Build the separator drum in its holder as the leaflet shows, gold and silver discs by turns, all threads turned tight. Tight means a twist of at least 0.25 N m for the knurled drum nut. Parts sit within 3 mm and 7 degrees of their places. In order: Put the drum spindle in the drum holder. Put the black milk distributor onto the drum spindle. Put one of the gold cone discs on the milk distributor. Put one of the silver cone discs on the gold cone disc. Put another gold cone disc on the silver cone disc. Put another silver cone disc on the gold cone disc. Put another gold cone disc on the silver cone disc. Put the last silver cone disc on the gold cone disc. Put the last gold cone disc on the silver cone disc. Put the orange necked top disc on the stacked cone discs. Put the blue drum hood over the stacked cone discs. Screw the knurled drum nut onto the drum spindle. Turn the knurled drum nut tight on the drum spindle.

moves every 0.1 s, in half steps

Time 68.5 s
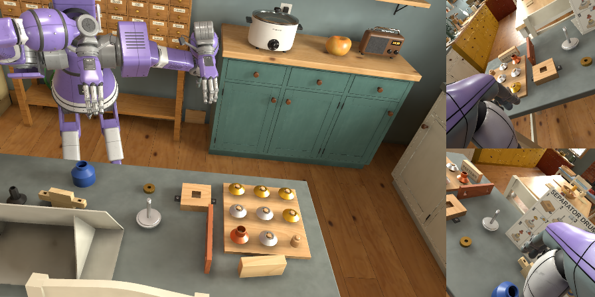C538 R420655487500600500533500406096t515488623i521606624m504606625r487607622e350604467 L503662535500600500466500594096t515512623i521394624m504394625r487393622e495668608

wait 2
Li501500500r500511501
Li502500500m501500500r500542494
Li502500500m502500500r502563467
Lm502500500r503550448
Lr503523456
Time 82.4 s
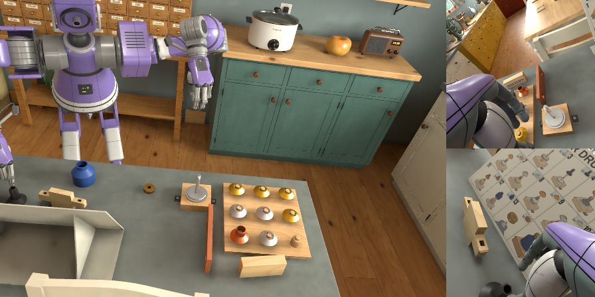C538 R367697434500600500556500417023t515520624i515573625m506543574r490540566e284637483 L497644487500600500459500591028t515475625i524432625m506432626r490460566e510627574

R499550491500502500500 L500500500
R499548496
R501540498
R500532500
R500520500
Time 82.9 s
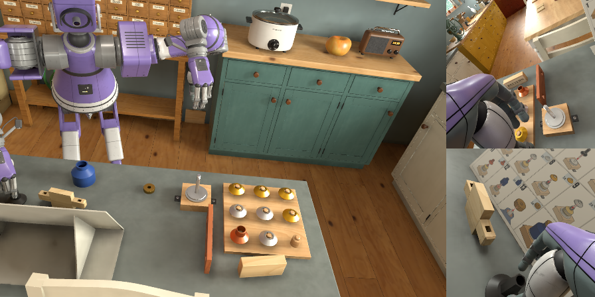C538 R367708433500600500555500417023t515520624i515573625m506543574r490540566e285640481 L497644487500600500459500591028t515475625i524432625m506432626r490460566e510627574

hold
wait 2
Rt500506500i500495500
Rt500511500i500489500
Rt500512500i501489500
Rt500502500i500498500
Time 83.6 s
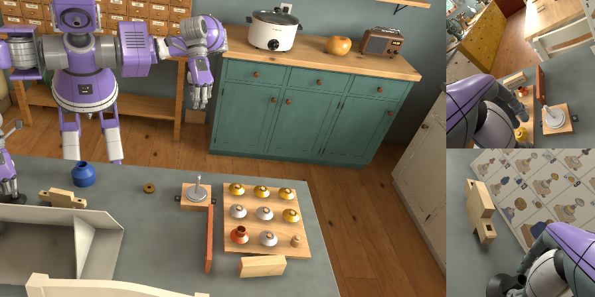C538 R367708433500600500555500417009t515530625i515564625m506543574r490540566e285640480 L497644487500600500459500591028t515475625i524432625m506432626r490460566e510627574

Rt501506498i501494498m500500499r500500499
Rt501511497i502489497m500500497r500500497
Rt501515496i502486496
Rt501513496m500500497r500500497
R500490500t501513496m500500497r500500497
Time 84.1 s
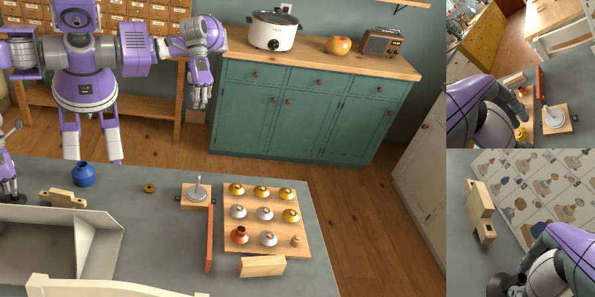C538 R367708433500600500555500417006t515532624i516562625m506544571r490540563e285640480 L497644487500600500459500591028t515475625i524432625m506432626r490460566e510627574

R500474500m500500497
R500450500m500500497r500500497e495482509
R500428500e494472511
R500414500m500500497r500501497
R500410500
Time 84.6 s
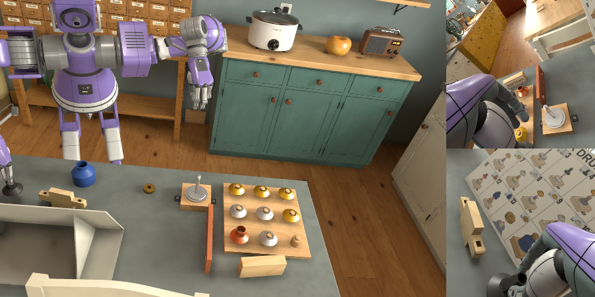C538 R367696433500600500555500416006t515532624i516562625m507544568r490540559e284636483 L497644487500600500459500591028t515475625i524432625m506432626r490460566e510627574

R500418500m500500497r500501498
R500442500
R500466500m500501498r500501499
Re501504498
hold
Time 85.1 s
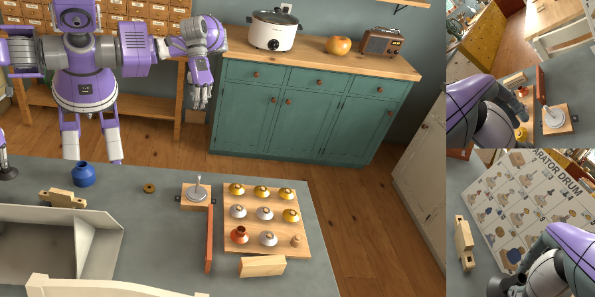C538 R367680433500600500555500417006t515532624i516562625m507545564r490542556e284633483 L497644487500600500459500591028t515475625i524432625m506432626r490460566e510627574

R500500500
hold
hold
B500503499
B500506498
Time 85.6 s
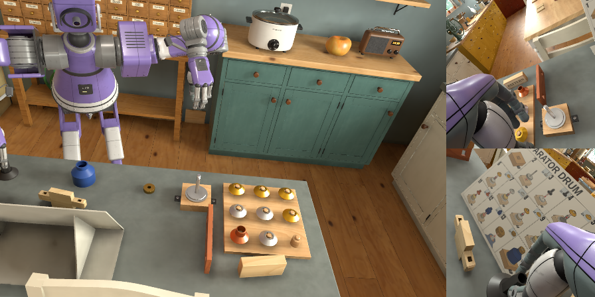C538 R367680433500600500555500416006t515532624i516562625m507545563r490542556e284633484 L497644487500600500459500591028t515475625i524432625m506432626r490460566e510627574

B500509496
B500512495
B501515494
B501517493
B500520492
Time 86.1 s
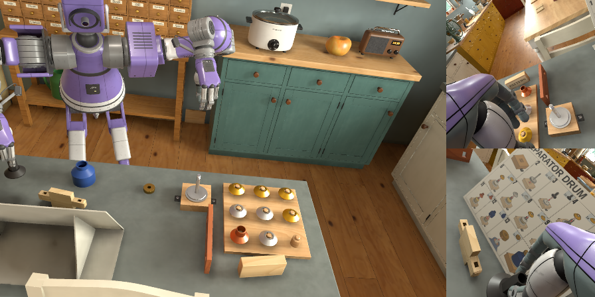C538 R371680436500600500553500415006t515532624i516562625m507545563r490542556e289633488 L502644486500600500461500592028t515475625i524432625m506432626r490460566e517627573

B500523491
B501525490
B501527490
B501530489
B501532488
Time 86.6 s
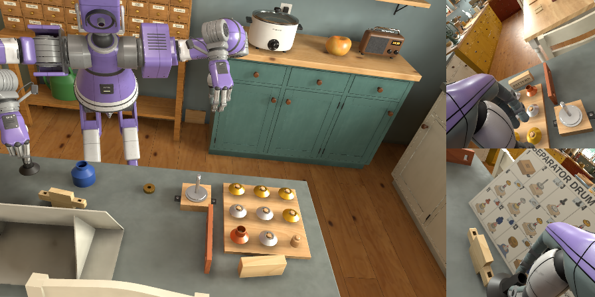C538 R380680441500600500550500413006t515532624i516562625m507545563r490542556e299633495 L514644486500600500465500594028t515475625i524432625m506432626r490460566e530627572

B501533487
B501535486
B501536486
B501537485
B502538484
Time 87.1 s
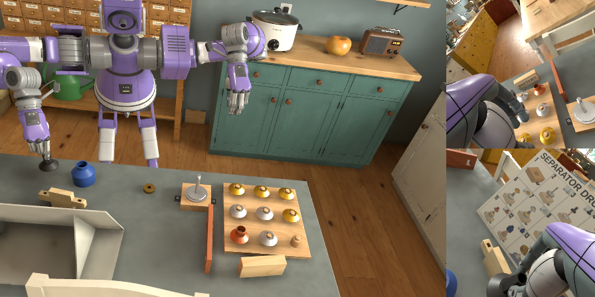C538 R392680447500600500545500411006t515532624i516562625m507545563r490542556e314633506 L528644485500600500470500595028t515475625i524432625m506432626r490460566e549627570

B502538485
B501539485
B501539485
R500500500 B501540484
B501539484
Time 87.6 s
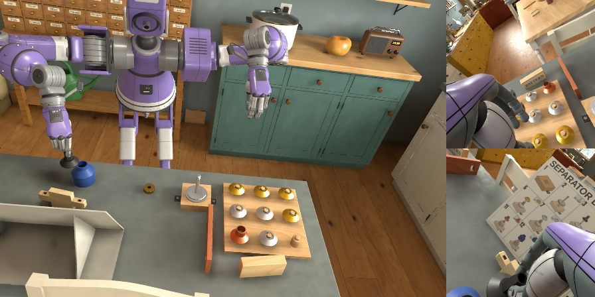C538 R406680453500600500539500408006t515532624i516562625m507545563r490542556e331633516 L544644482500600500476500597028t515475625i524432625m506432626r490460566e569627566

B501538485
B502538485
B502537486
B501536486
B501534487
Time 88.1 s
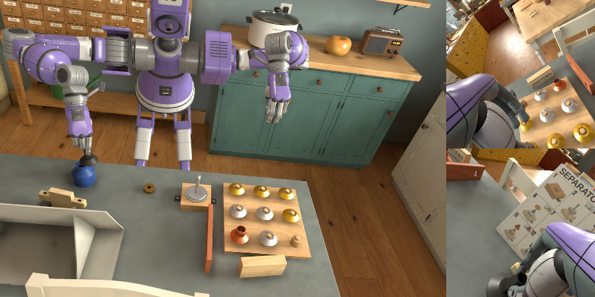C538 R419680457500600500534500406006t515532624i516562625m507545563r490542556e348633524 L558644479500600500481500598028t515475625i524432625m506432626r490460566e588627561

B501532487
B501531487
B501529489
B501528490
B500525490
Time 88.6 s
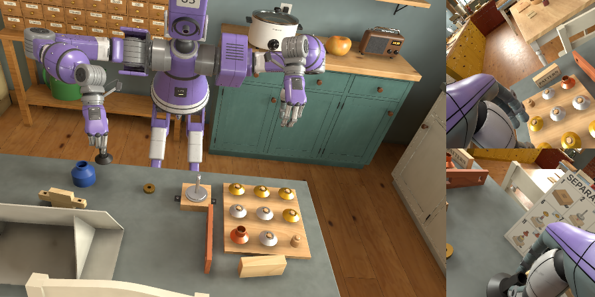C538 R430680460500600500530500405006t515532624i516562625m507545563r490542556e362633531 L570644476500600500485500599028t515475625i524432625m506432626r490460566e604627557

B500522491
B501519492
B501517493
B500514495
B500511496
